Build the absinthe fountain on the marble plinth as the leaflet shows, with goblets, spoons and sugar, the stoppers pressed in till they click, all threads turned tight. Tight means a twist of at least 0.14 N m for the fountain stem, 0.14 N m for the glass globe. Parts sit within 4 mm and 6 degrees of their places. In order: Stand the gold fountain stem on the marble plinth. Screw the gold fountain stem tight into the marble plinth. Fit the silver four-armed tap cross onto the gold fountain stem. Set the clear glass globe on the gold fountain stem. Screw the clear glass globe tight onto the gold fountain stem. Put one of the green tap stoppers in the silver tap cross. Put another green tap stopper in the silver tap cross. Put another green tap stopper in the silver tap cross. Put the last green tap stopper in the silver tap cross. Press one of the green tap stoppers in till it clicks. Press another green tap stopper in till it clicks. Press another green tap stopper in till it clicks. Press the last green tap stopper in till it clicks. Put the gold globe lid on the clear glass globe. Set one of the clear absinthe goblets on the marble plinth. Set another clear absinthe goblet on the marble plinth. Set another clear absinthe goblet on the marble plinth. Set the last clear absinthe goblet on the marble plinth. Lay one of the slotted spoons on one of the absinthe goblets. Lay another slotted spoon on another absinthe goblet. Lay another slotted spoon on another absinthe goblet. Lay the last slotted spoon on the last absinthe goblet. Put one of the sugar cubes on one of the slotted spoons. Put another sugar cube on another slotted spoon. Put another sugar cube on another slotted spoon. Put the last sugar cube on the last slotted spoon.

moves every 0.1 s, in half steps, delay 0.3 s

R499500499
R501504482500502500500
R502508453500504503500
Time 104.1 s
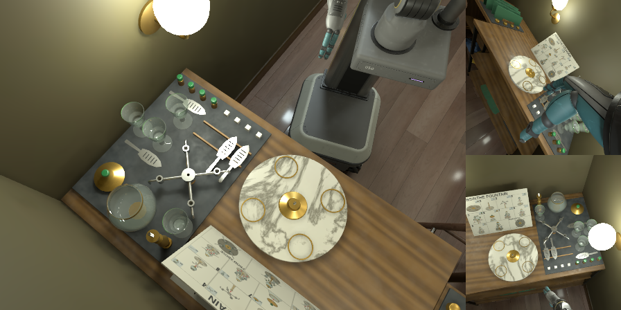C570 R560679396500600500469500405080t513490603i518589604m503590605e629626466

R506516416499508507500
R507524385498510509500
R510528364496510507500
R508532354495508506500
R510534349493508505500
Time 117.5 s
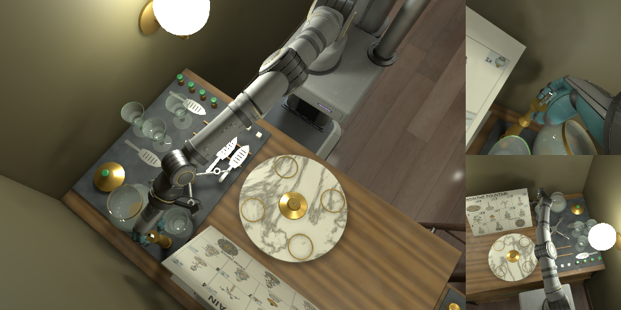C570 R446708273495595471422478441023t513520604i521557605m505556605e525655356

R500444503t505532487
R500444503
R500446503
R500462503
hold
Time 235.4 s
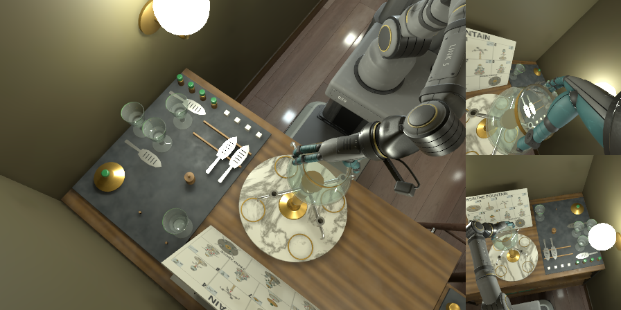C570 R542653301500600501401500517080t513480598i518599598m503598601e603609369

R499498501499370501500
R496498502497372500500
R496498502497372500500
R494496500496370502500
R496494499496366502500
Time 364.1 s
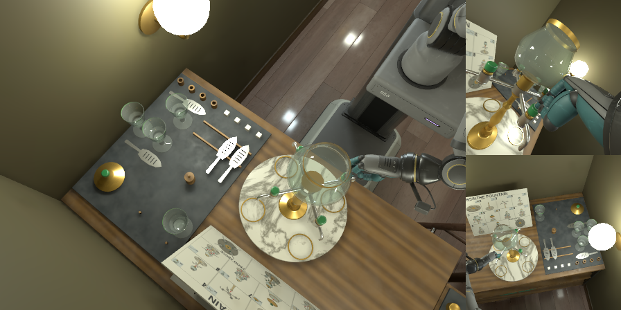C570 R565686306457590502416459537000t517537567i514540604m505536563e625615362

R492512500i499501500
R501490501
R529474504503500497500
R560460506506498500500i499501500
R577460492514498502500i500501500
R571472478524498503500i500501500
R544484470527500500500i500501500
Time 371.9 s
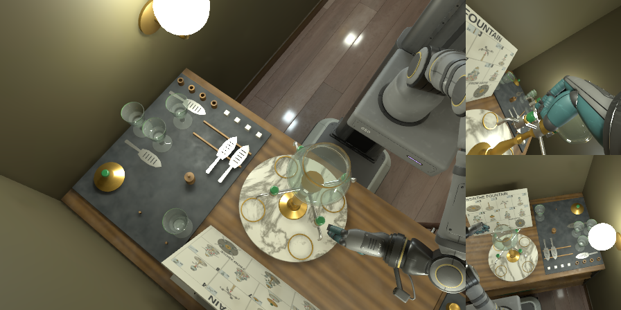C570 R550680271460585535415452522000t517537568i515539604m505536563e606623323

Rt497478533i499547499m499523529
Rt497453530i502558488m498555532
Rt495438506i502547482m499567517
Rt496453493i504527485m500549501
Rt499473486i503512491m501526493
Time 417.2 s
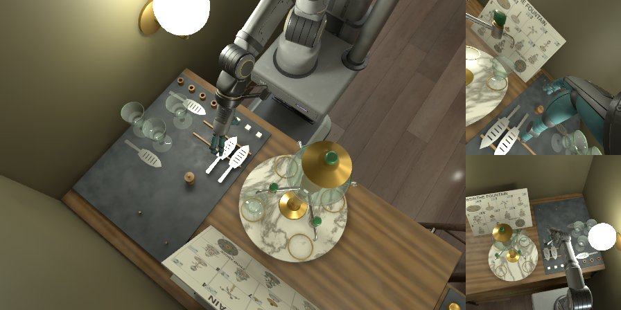C570 R492699337509600499446504416080t512490603i520588605m506589605e545626419

R416510530529516540500
R412516520530516538500
R407522513530516538500
R405530503532516537500
R404538496532518537500
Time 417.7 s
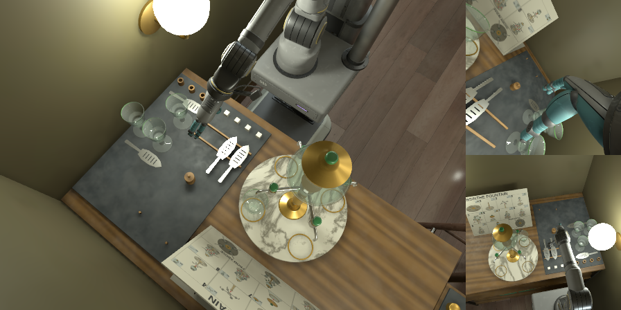C570 R477699347483597519436504423080t512490603i520588605m506589605e546626418

R403544488532518537500
R406548482530518535500
R420544481524514530500
R438538482520512523500e472542421
R460526488
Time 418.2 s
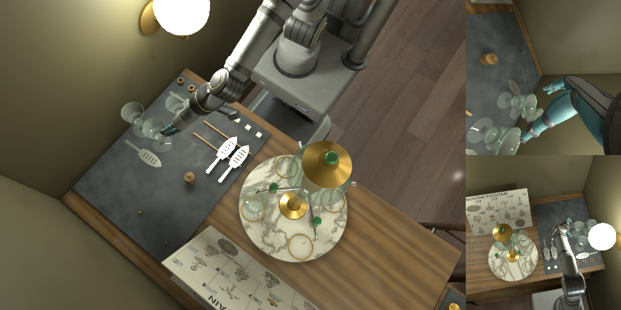C570 R458705349465583542426503432080t512490603i520588605m506589605e537629403

hold
R490506499503502503500
R496500499501500501500
hold
hold
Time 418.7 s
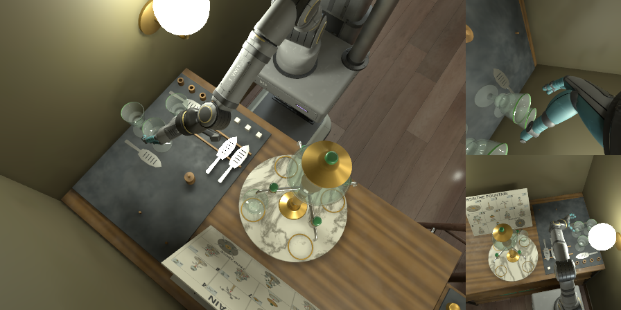C570 R446711347457572555421500439080t512490603i520588605m506589605e530637389

R499500501
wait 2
R489522503
R479542505
R474554511
R474554514
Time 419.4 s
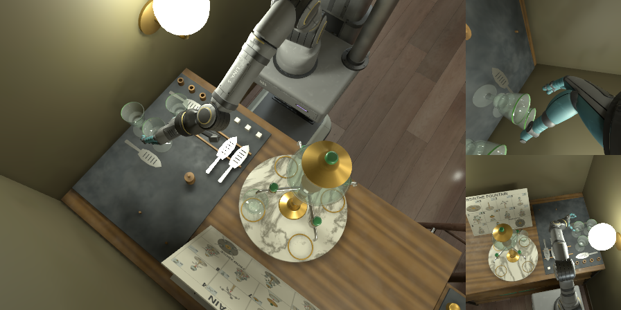C570 R445712347457571556421500439080t512490603i520588605m506589605e530637388

R477552520
R478550521
R481548524
R483542522
R488530516
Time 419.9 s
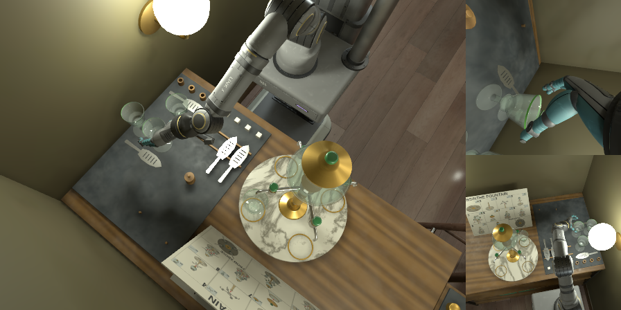C570 R440722349457571556421500439080t512490603i520588605m506589605e527641384

hold
hold
Rt501504501i500497501m500497500
Rt501510501i500491501m500492500
Rt500513501i500488500m500488500
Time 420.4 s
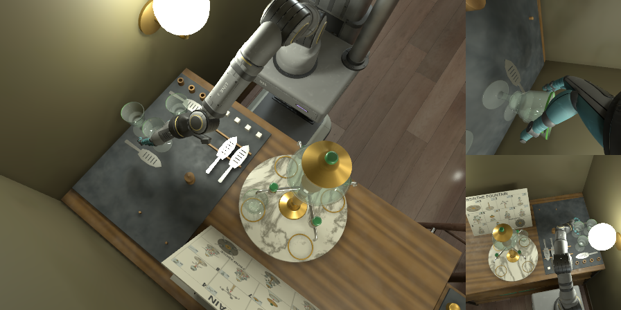C570 R438728353457571556421500439080t512490603i520588605m506589605e525644382

Rt500508501m500488500
Rt500495500m500488500
Rt500495499i500506499m499500500
Rt500505501i500502501m500499500
Rt500519502i500495501m500495499
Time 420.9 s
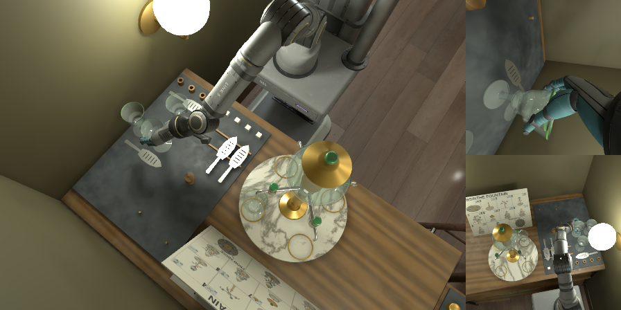C570 R438729353457571556421500439063t513500606i520575606m505577605e525644382

Rt501528499i499486500m500487498
hold
Rt500517498m500486498
Rt500518498i500490500m500484498
Rt499520497m500484497
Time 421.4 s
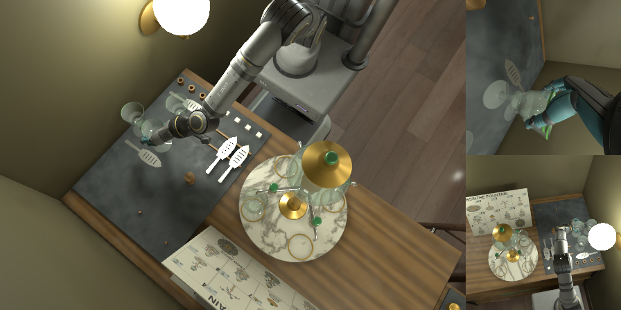C570 R438729353457571556421500439054t514507606i519573606m505575605e525644382

Rm500485497
hold
hold
hold
R500486500
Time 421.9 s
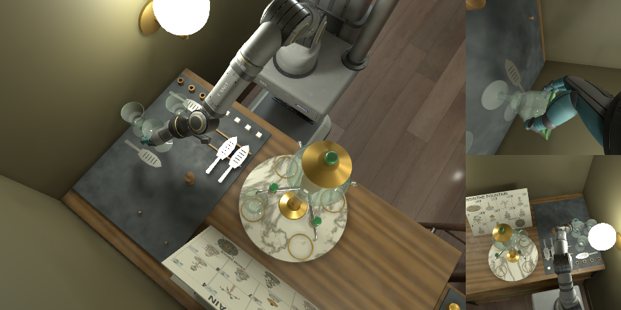C570 R438729353457571556421500439054t514505605i520571606m506572605e525644382

R500474500
R499458501
R499452501
R499448501
R500452500
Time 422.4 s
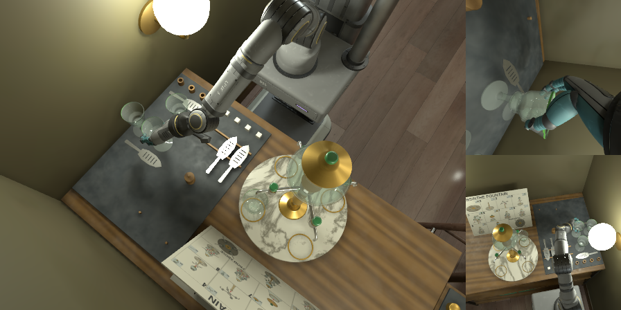C570 R438726352457571556421500439054t513505605i520571606m506572605e525643382

R500466500
hold
R500492500
hold
hold
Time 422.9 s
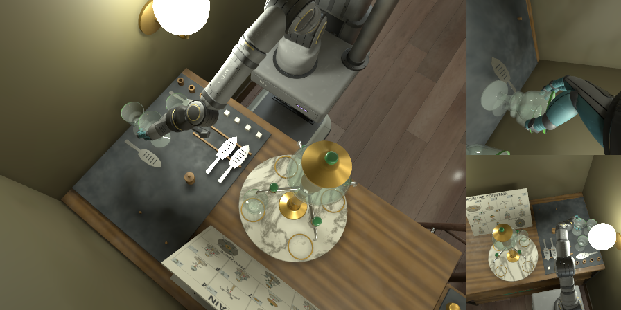C570 R438718353457571556421500439054t513505605i520571606m506572605e527639387

hold
R497474492500504500500
R496448483499506499500
R496416472498510496500
R495394463497512494500
R499382453497510494500
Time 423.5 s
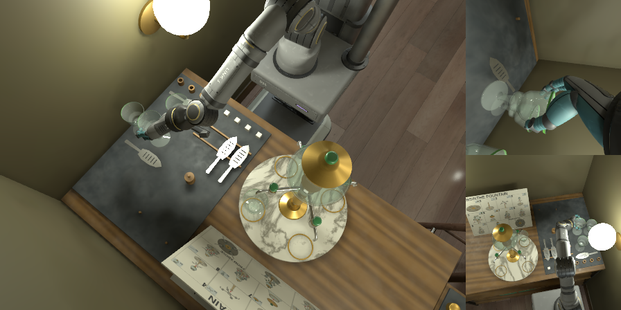C570 R438717352457571556421500439054t513505605i520571606m506572605e527639387

R505378447495508493500
R513386439495504493500
R521398430494500492500
R526428432495496493500
R527458441496496496500
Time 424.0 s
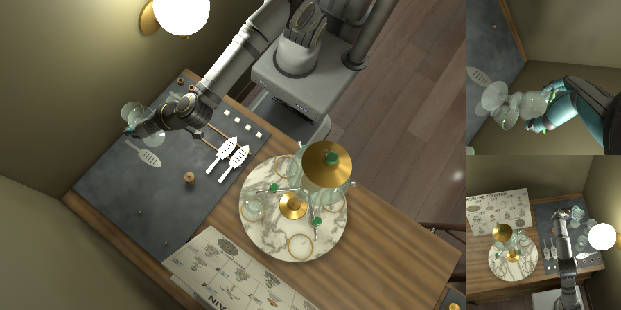C570 R437694344464574557416502445054t513505605i520571606m506572605e527638389

R519482461497496497500
hold
hold
hold
R500498500
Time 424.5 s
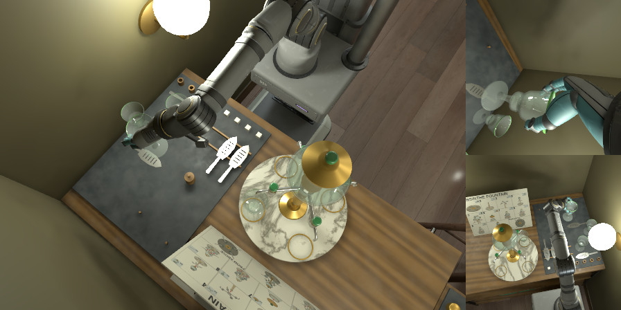C570 R442683332465576555417503444054t513505605i520571606m506572605e526640385

hold
R500494500
R500482500e499484501
R499464501e499466501
R499446501e499450501
R499434501e499444501
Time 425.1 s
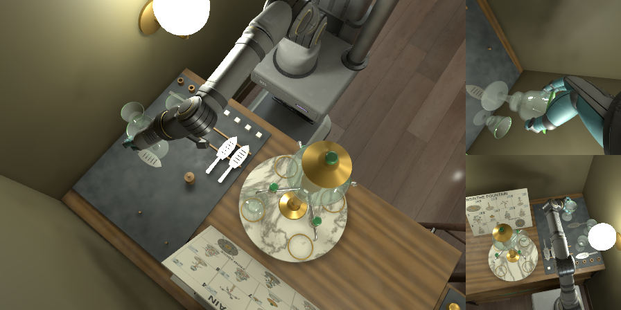C570 R442683331465577554418503443054t513505605i520571606m506572605e526641385

R500432500e500444500
R500436500e500444500
R500440500e500444500
R499444501e500444500
R499450501e500444500
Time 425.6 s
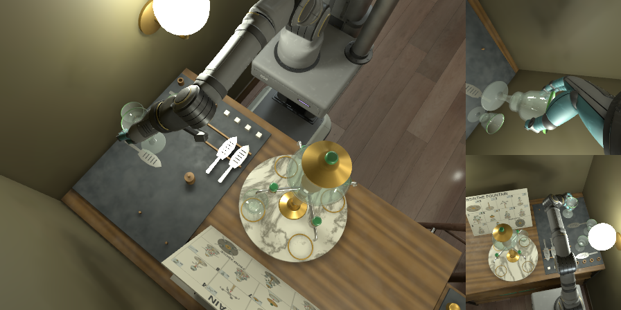C570 R442672331465577554418503443054t513505605i520571606m506572605e526632385

R499462501e500450500
R500478500
hold
hold
hold
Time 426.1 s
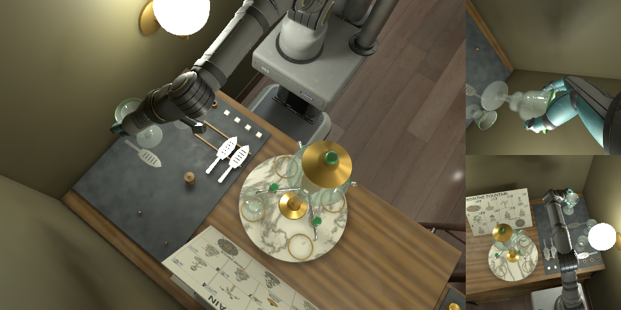C570 R442662331465577554418503443054t513505605i520571606m506572605e526621385

hold
B500505500
B500514500
B500525500
B500535500
B500544500
